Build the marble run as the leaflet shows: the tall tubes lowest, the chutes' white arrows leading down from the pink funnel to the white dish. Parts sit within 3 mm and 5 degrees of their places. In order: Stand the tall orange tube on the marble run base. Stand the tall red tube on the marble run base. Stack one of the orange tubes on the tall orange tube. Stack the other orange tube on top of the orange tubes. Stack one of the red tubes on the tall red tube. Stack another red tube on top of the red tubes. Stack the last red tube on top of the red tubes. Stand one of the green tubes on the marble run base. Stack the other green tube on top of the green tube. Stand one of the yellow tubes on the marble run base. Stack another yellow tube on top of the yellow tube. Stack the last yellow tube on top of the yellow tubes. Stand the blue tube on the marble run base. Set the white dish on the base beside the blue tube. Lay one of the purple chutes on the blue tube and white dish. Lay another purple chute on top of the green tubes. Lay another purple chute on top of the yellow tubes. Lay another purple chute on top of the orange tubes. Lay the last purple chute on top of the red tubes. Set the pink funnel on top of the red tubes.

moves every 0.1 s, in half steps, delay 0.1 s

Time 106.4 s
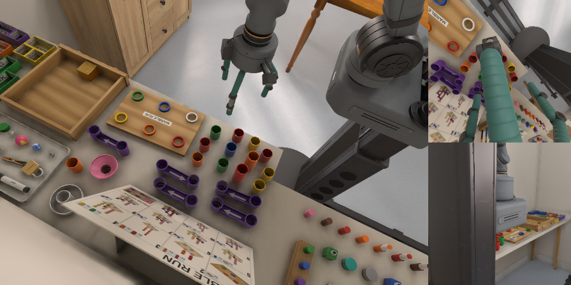C560 R533638370501600500544500590128e567516365

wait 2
R496500500
R492500498500498500500
R488502496
R484502496500496500500
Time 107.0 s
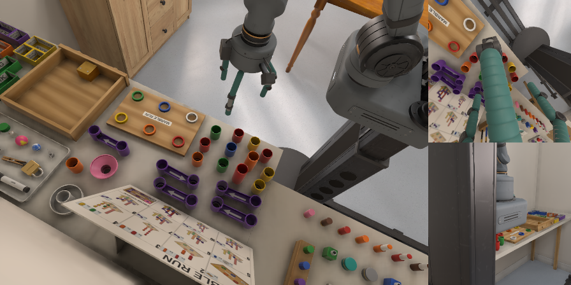C560 R531639370501600500543500590128e565517365

R480502496500496500500e482502506
R474502494500496500500e478502508
R470502494500494500500e476504506
R468502492500492500500e476504506
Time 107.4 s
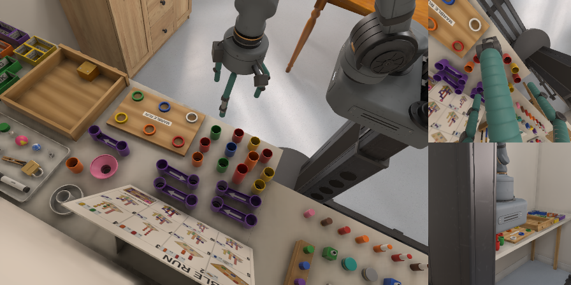C560 R526639369501600500539499592128e561518366

R468504488498492502500e474506508
R466504488498492502500e474506508
R464504488500492500500e472506506
R464504486500490500500e470508508
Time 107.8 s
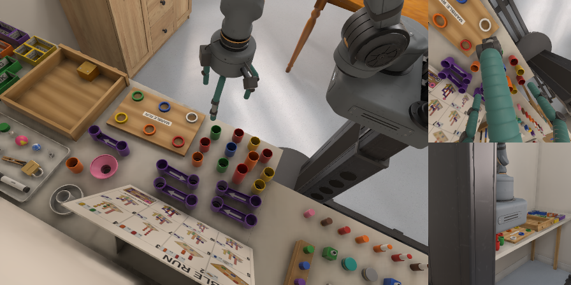C560 R519640366501600500534499594128e556519366

R466504484498490502500e474508510
R470504484498490502500e476510508
R472504482498488500500e476510508
R474506480498488500500e478512508
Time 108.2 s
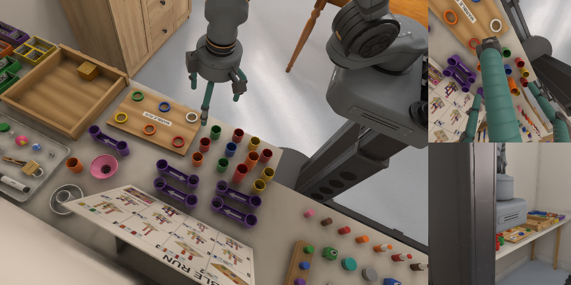C560 R512641363501600501527499596128e550521368

R478508480498490502500e482512508
R484506478500490502500e486512508
R488506476500488502500e488512508
R492506476498488500500e492512506
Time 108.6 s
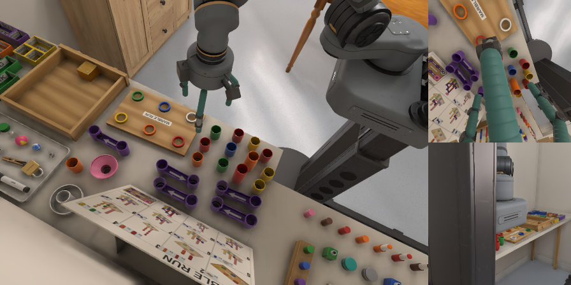C560 R508642358500600501518499598128e546524369

R496506476498488500500e496512506
R502508474498488500500e500512506
R508508474498488500500e502514506
R512506476498490500500e506512504
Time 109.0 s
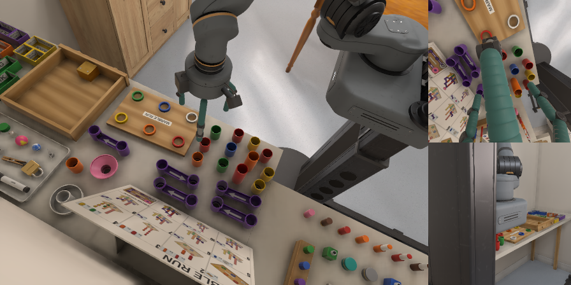C560 R508644353500600501509499600128e544527370

R514506476498490500500e510510504
R518506476498490500500e510512504
R520506478500492500500e512512502
R520506480498492500500e514510504
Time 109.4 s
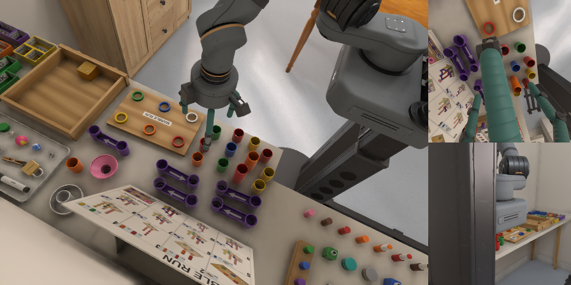C560 R511645348500600501502499600128e546529370

R522506480498492500500e514512502
R520504482500492500500e514508498
R520504484500494500500e514506498
R518504486498496500500e512508502
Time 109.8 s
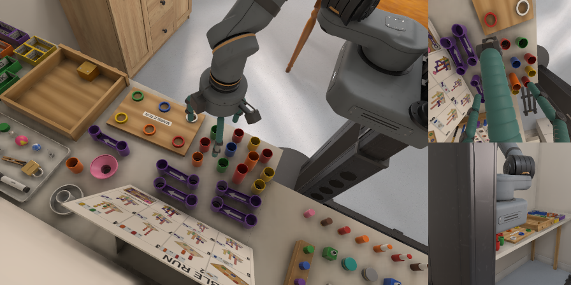C560 R516646344500600501496499600128e549532370

R516504490498496500500e510506502
R512502492e508502500
R510502494500498498500e504506500
R506502496
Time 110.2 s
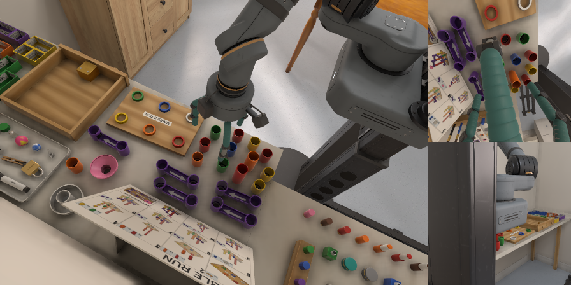C560 R519647342500600500494500600128e552533370

R502500500500498500500
R500500500
hold
hold
B501500501
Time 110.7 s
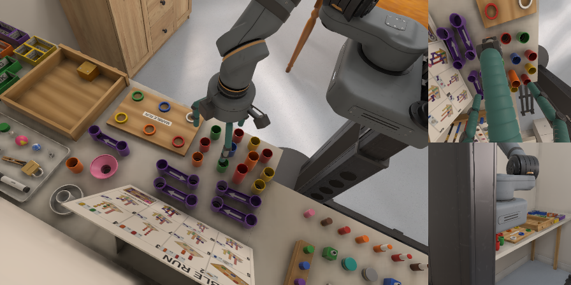C560 R519647341500600500493500600128e552533370

B503500505
B506500511
B510500517
B514500524
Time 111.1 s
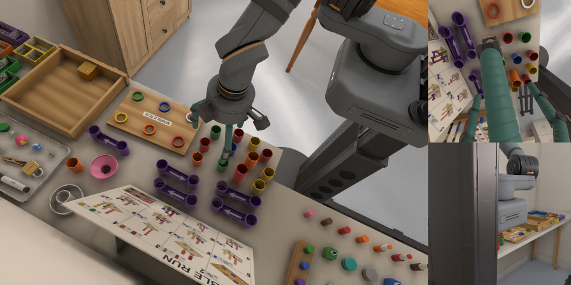C560 R519647339500600500490500600128e551533369

B519499530
B523498536
B528498542
B532497548
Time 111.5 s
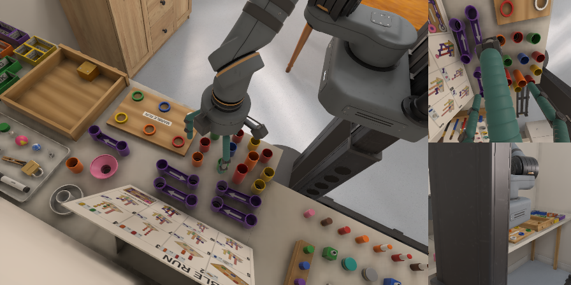C560 R516647332500600500481500598128e546533365

B536494554
B540492558
B545490562
B548487566
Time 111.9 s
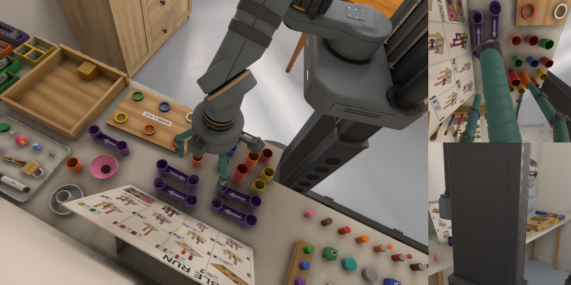C560 R511647321500600500465500594128e536533358

B552483570
B555478573
B558473577
B559469580
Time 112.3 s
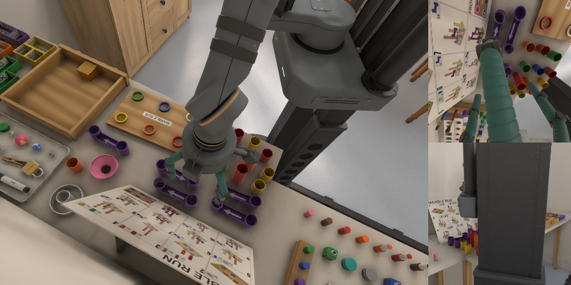C560 R507647309500600500442499582128e520533350

B558465580
B557460581
B557455584
B555451584
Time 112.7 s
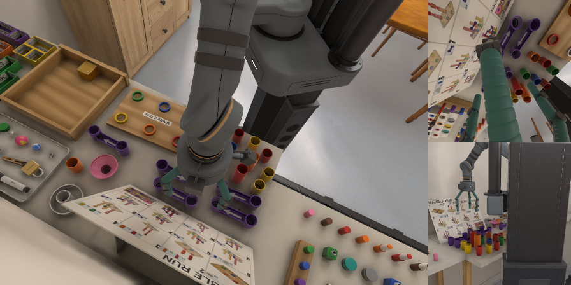C560 R506647305500600500426499567128e511533348

B551447583
B547445583
B542443582
B537442580
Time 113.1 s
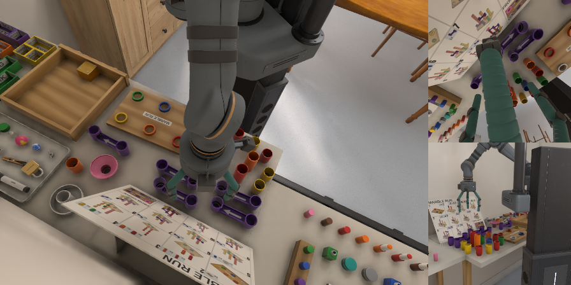C560 R507647308500600500410500544128e500533351

B533443578
B527445575
B523445573
B518449568
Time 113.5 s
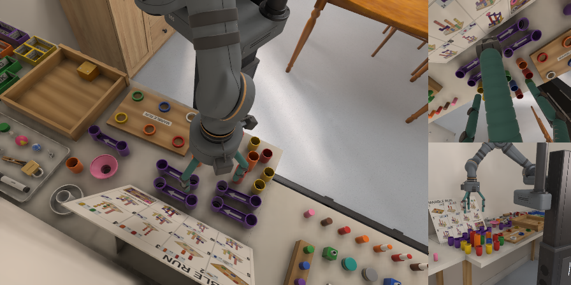C560 R511647316500600500403500524128e495533356

B514452565
B510456561
B507460556
B505464551
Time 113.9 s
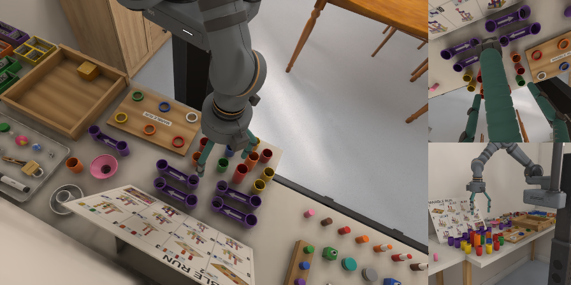C560 R518647330500600500400500503128e493533365

B503468546
B502472540
B501478534
B499482528
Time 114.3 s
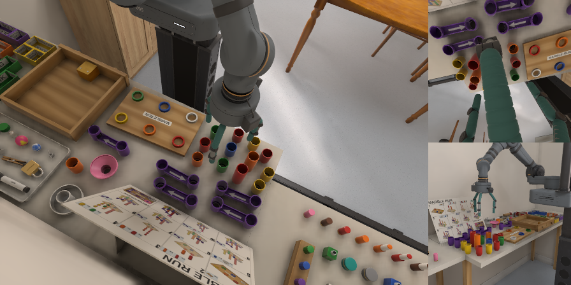C560 R521647339500600500400500491128e493533370

B499486522
B500490516
B500495509
hold
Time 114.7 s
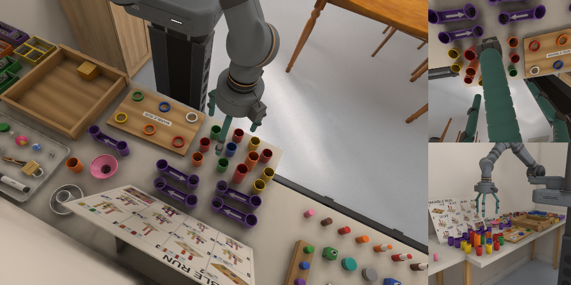C560 R524647344500600500401500485128e493533374

hold
hold
hold
R520506496500490500491
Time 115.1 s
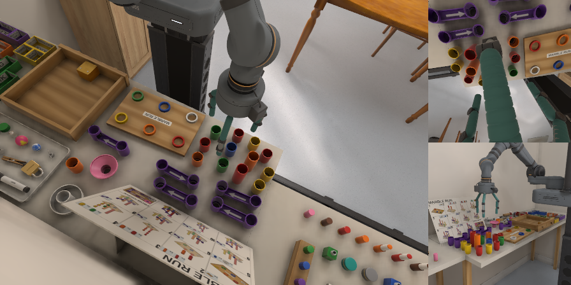C560 R524647344500600500401500485128e493533375

R547516490500480500460
R571528486500468500460
R584540483500460500460
R582550483498462500460
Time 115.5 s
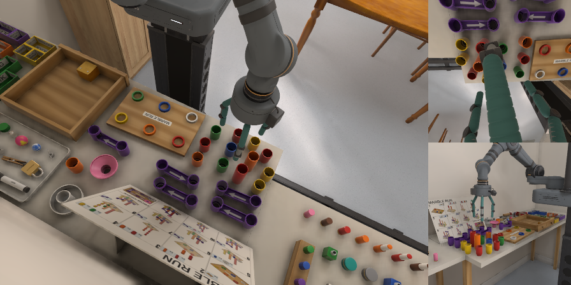C560 R538653341500600501407500463107e505541371

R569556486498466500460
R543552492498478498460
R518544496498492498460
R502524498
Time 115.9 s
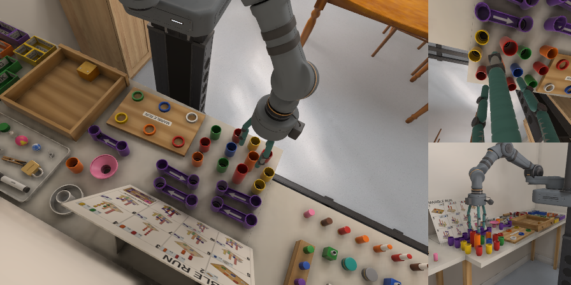C560 R548663339499600500414500448075e514550368

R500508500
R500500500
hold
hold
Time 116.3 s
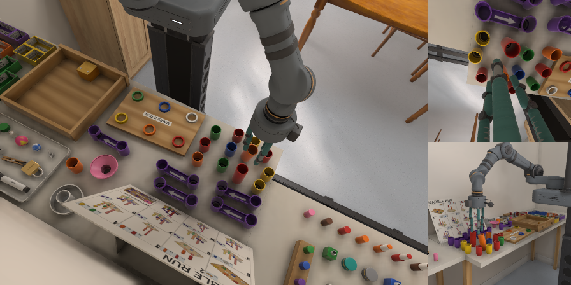C560 R548665339500600500414500449049e515552367

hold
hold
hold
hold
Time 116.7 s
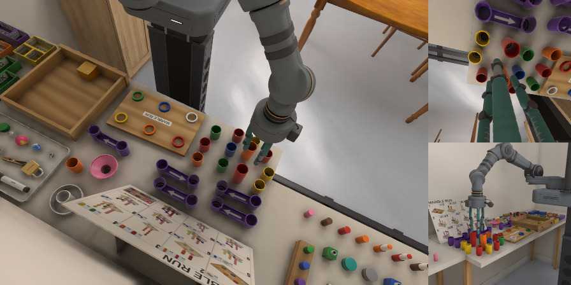C560 R548665339500600500414500449049e514552367

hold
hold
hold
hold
